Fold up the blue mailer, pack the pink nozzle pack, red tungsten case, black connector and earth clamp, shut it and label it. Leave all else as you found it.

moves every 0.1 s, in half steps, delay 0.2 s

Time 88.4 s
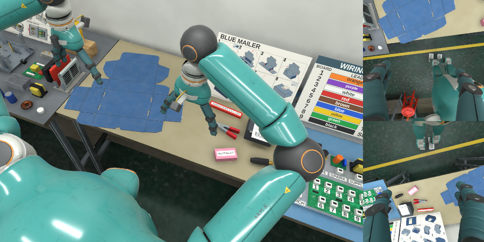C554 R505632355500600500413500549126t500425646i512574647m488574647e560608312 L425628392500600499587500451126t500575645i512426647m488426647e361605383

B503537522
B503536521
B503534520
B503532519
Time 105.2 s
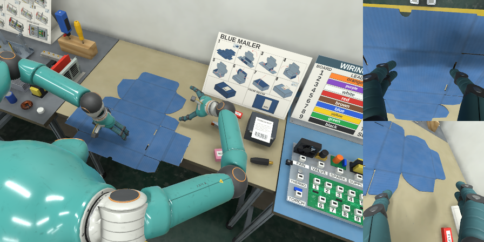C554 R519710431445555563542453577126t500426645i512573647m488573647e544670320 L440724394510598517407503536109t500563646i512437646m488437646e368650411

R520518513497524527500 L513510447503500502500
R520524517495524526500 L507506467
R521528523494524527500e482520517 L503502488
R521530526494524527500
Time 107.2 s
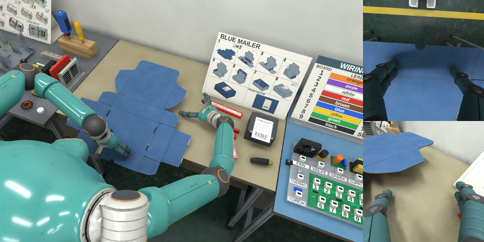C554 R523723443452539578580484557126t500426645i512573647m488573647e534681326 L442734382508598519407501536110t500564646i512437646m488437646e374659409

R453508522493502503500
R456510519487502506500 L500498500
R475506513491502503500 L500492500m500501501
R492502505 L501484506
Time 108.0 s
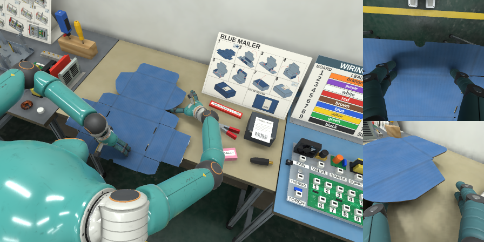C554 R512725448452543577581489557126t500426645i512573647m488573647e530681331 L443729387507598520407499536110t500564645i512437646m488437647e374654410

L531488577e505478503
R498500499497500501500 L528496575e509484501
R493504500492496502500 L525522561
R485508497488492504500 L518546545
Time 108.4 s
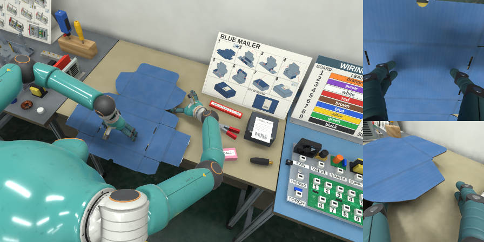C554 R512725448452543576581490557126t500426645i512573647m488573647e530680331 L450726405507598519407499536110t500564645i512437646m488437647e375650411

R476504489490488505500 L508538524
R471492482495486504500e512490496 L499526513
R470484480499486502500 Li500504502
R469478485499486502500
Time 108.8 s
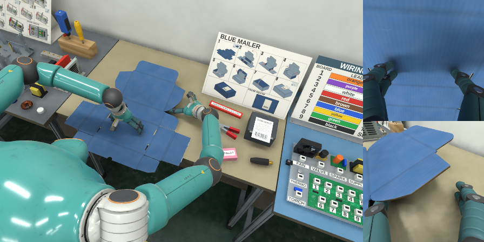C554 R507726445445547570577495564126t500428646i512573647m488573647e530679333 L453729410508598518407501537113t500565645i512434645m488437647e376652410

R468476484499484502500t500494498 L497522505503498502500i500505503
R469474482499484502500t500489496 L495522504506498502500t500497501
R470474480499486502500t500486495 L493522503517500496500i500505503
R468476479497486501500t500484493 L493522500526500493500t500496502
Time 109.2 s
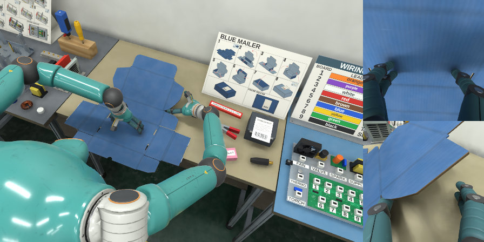C554 R504721442439546565571494570120t500436649i512573647m488573647e533676332 L453729410509598518407502537113t500566645i512435645m488437647e376652410

R470478476498488499500t500485493 L491520499531498489500t500495502i500506503
R474478471500490500500t500488494 L492520497532498487500i500507503
R478482464 L492520497533500486500i500505502m500501500
R482484462t500495497 L492520497533502486500t500493501i500508501m500504500
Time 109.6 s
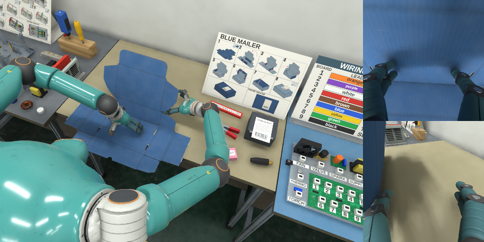C554 R499716437433547558563495577126t500424645i512573647m488573647e536674329 L453729409517592535407503538112t500565645i512434646m488437647e373654410

R482490458e532488459 L492518497531502485500t500488502i500511502m500507501e497528493
R482498455t500498499e528490461 L493518496530502484500t500487502i500513502m500507501e498530492
R483506456t500498499e519496463 L494516494527504484500t500489502i500512502
R484512459t500498499e515502467 L494516491524506485500t500493501i500509502m500501500
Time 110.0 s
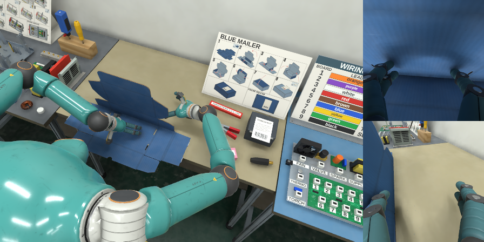C554 R494713427433547558563495578126t500423644i512573647m488573647e542673320 L452729409529576558408504540107t500563646i512434646m488443648e373659409

R485516464t500497499e510506473 L495514492514504490500t500496501i500506502m500498500
R490520472t500497499e507508478 Lt500499500i500504501m500496499
R494512484e503504488 Lt500501500i500503500m500496499
R497508493 Li500502500m500496499
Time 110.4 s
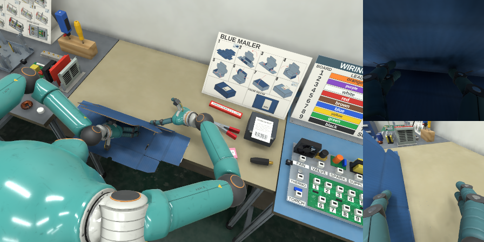C554 R492716421433547558563495577126t500426645i512573647m488573647e545673315 L452729408535566567410505542103t500561646i512437647m488443648e372662408

R503498509500500500500 Lt500501500i500501500
R513490525500502500500 Lm500498500
R519486541 Lt500502500m500498500
R525490550501502498500t500497499
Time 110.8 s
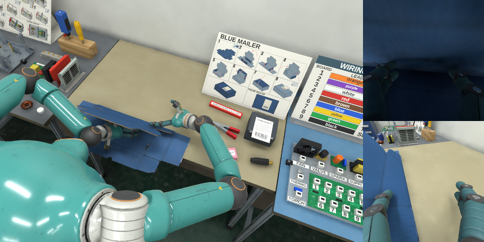C554 R492715422433546558563496577126t500425645i512573647m488573647e544673316 L452729408535566567410505543105t500561646i512438646m488440647e372662408

R529500540501508498500t500499500
R531510525501516498500 L497512498494500501500i500500501
R533514519500520500500t500501501 L497512501486500507500
R537516517500520500500t500502501 L500514504475500513500
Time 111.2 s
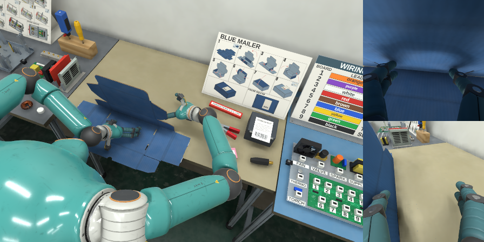C554 R498714430436546561567495574126t500422644i512573647m488573647e542673321 L452729408535566566410505542106t500561646i512438646m488438647e373662408

R558520506500522500500t500502501 L501514506470498516500
R580524490501522498500t500505501i500496500m500496500e516500468 L500516507469496518500
R584512462507514493500t500513501i500489500m500489500 L500518507469496518500
R573494438515504488500t500512500i500489500m500489500 L500520507469496518500
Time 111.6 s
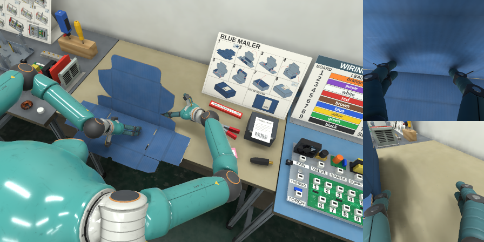C554 R511718432447546571579495561126t500425645i512572647m488572647e543674317 L452728409527581552409504541106t500561646i512438647m488438647e372656410

R548484419519498486500t500510499i500490499m500490499 L500522507469496518500
R523484410520498487500t500507499i500490499m500490499 L500522507472496518500
R492488406520498487500t500506500i500489500m500489500 L499524509472494518500
R466492409519496486500t500506500i500490500m500490500 L499526509471494519500
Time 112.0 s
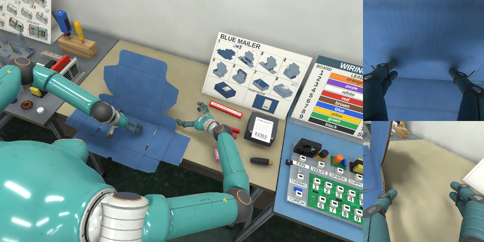C554 R522716415453542578579480558102t500439646i512558647m488558647e549674297 L453728410517593533408503540107t500562646i512438647m488438647e374652411

R443494418515496488500t500506500i500495500m500495500e507484419 L499526509471494519500
R431498427512498493500t500507500i500496500m500496500e505478437 L499526509474494519500
R424502434510498495500t500499500i500497500m500497500e506476454 L498526506484494514500
R421504437508498495500t500509501i500489500m500489500
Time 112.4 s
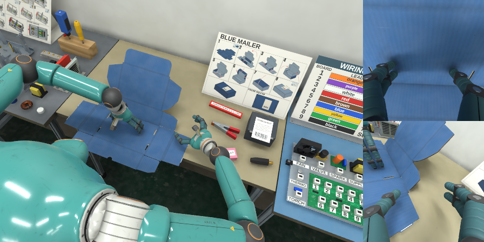C554 R513714399455537581575467557087t500446646i512550647m488550647e551670279 L454729411507599514408501538108t500562646i512437646m488438647e378651410

R418504440506498494500t500503500i500499500m500499500
R417502441508498495500t500507500i500497500m500497500
R419504441508498495500t500500499i500505500m500505500
R418504440507498497500
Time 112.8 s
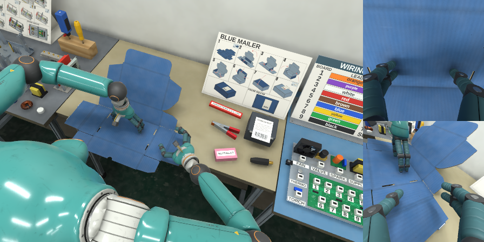C554 R496715384456534583573460555076t500451646i512544647m488544647e554662277 L454729411504600509407501538108t500563646i512437646m488438647e379651410

R418504440506498494500
R419510441506498494500
R422524444508498495500
R430538450507498497500
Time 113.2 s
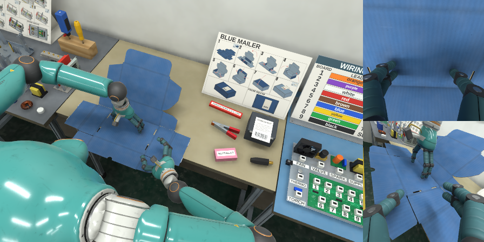C554 R478716370457531585571454553079t500451645i512548647m488548647e553665277 L454729411504600509407501538108t500563646i512437646m488438647e378651410

R459528471
R488510492
hold
hold
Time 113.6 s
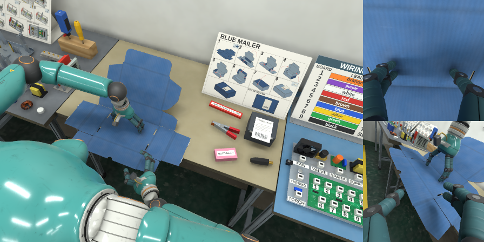C554 R466721362457529586570451552080t500451645i512548647m488548647e549674275 L454729411504600509407501538108t500563646i512437646m488438647e378651410

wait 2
R502504504
R504504505
R502502504
hold
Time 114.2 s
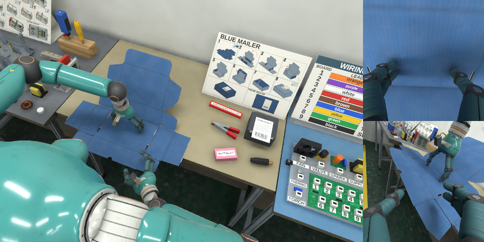C554 R467722362457529585570451552080t500451645i512548647m488548647e549674275 L454729411504600509407501538108t500563646i512437646m488438647e378651410

hold
R500520500 L494524501
R500538500 L494522501
R505540510
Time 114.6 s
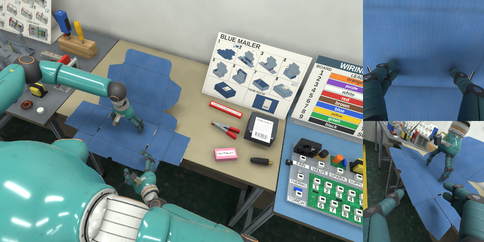C554 R467723362457529585570451552080t500451645i512548647m488548647e549675275 L454729411504600509407501538108t500563646i512437646m488438647e378651410

R509528523501500498500
R513516535 L494520501
R516504539
R513484528497500501500
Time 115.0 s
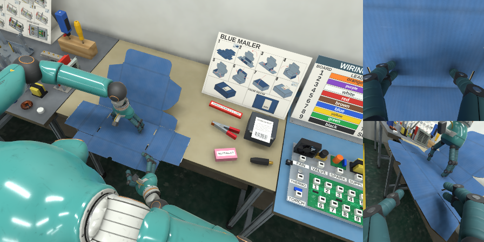C554 R468729366457529586570450552080t500451645i512548647m488548647e547679276 L454729411504600509407501538108t500562646i512437646m488438647e378651410

R505466510
R501464506499500502500
R503468507498500503500
R503468509495500504500
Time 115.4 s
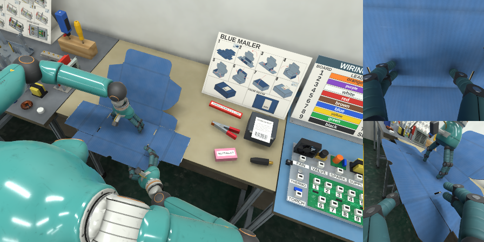C554 R470724370457529585570451552081t500450645i512548647m488548647e549675279 L454729411504600509407501538108t500562646i512436646m488438647e378651410

R503466514494498506500
R507466519493498507500t500503500
R511468524493500507500
R512472529492500509500
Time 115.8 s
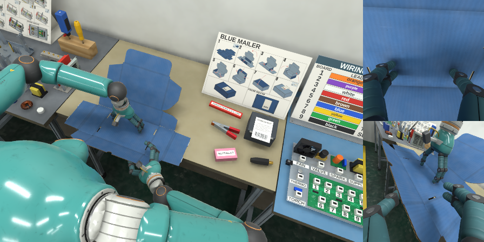C554 R471716373455532584571456555083t500448645i512548647m488548647e552669283 L454729412504599509407501538108t500562646i512436646m488438647e378651410

R513476535491500511500t500505501
R517482540490500512500t500506501
R518488542488498511500
R518496545488498511500t500507500 L496520500
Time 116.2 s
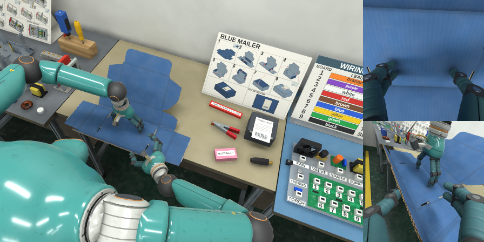C554 R474712379452534581573465558083t500448646i512548647m488548647e554663287 L454729412504599509407501537108t500562646i512436646m488438647e378651410

R518504545487500513500t500508500
R519510544486500515500e501488532
R521516542484500514500e500488533
R518522538483500515500t500507500e496498528
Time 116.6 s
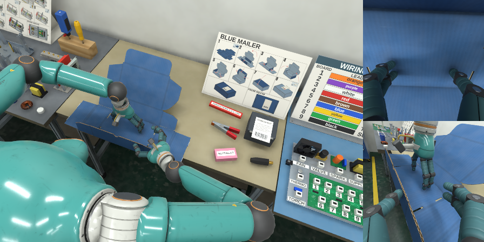C554 R476712387448536577575476562081t500450645i512548647m488548647e555659294 L454729412504599509407501537108t500562646i512436646m488438647e378651410

R517526532483500515500t500507500
R516528527480500516500t500507500
R512528522480500516500
R509520515489500510500
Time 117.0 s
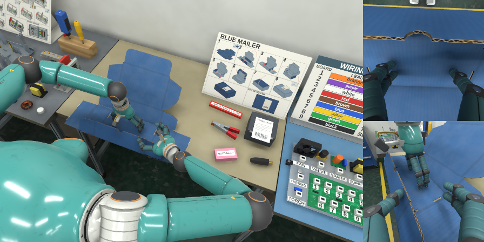C554 R479716393442539571575493565080t500451645i512548647m488548647e554660298 L454729412504599509407501537108t500562646i512436646m488438647e378651410

R507510504
R500498488498502499500
R493486474
R487482461t500504500
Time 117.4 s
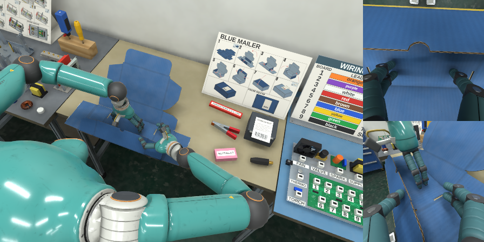C554 R478716393440540569575500566078t500453646i512548647m488548647e554660299 L454729412504599509407501537108t500562646i512436646m488438647e378651410

R484484451t500503500
R482490448t500502500e508478477
R482494450t500501500e506484480
R487480465t500499500e507476485
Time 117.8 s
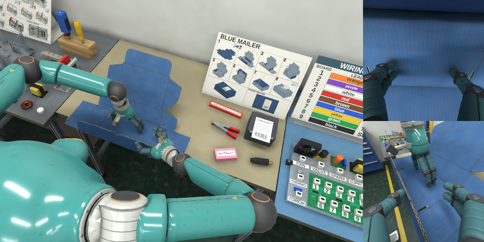C554 R475713383441541569576500565076t500455646i512548647m488548647e556654295 L454729412504599509407501537108t500562646i512436646m488438647e378651410

R498468482t500498500e505466492
R527474520t500497500
R560492551t500497500
R583518549
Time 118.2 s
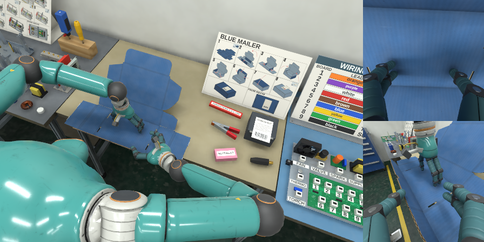C554 R477707382441541569576500565078t500453646i512548647m488548647e557649292 L454729412504599509407501537108t500562646i512436646m488438647e378651410

R588532530
R558526514t500499500
R520510506
hold
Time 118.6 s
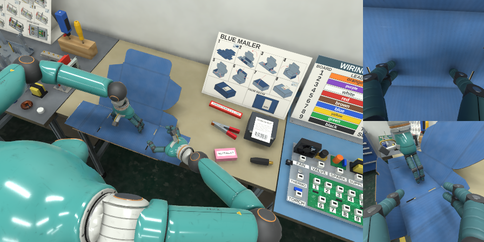C554 R491712387440541569575500566079t500452646i512548647m488548647e555658285 L454729412504599509407501537108t500562646i512436646m488438647e378651410

hold
hold
hold
R500500500
hold
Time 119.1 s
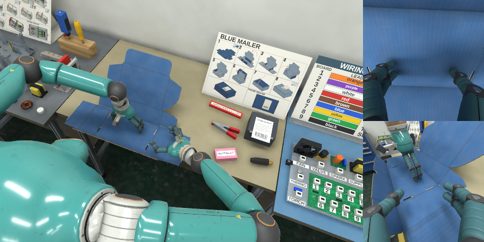C554 R491712387440541569576500565080t500451646i512548647m488548647e555658285 L454729412504599509407501537108t500562646i512436646m488438647e378651410

hold
hold
R535512508497486501500
R570522517495472504500
R574530533495468504500
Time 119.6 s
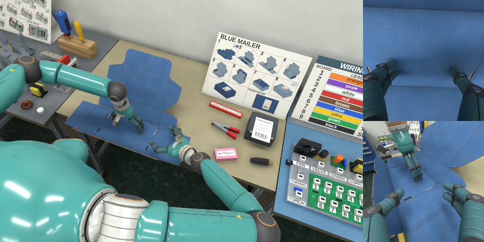C554 R492712387439541568575500567080t500451646i512548647m488548647e555660284 L454729412504599509407501537108t500562646i512436646m488438647e378651410

R556534550495468504500
R541534562495468504500
R532534564495470504500
R500528559496478502500
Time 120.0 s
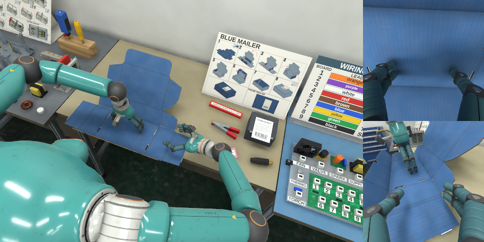C554 R506718395424541551557504582080t500451646i512548647m488548647e550671298 L454729412504599509407501537108t500562646i512436646m488438647e378651410

R461522553497488501500
R437514542
R429504533499502497500
R431500522508504491500
